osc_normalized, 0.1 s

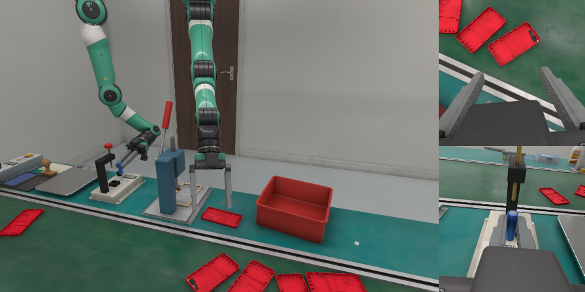R 182 -149 852, 84 -49 -24, -50 -86 0, 13. L 572 129 886, 57 -7 -82, -2 -100 7, 80. Base. Camera 1129 18 1274, -91 21 -36, 23 97 0

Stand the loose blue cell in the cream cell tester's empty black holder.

[0.000, 0.000, -0.006, 0.000, 0.000, 0.000, 1.00, 0.001, 0.000, -0.004, 0.000, 0.000, 0.000, -1.00, 0.000, 0.000, 0.000]
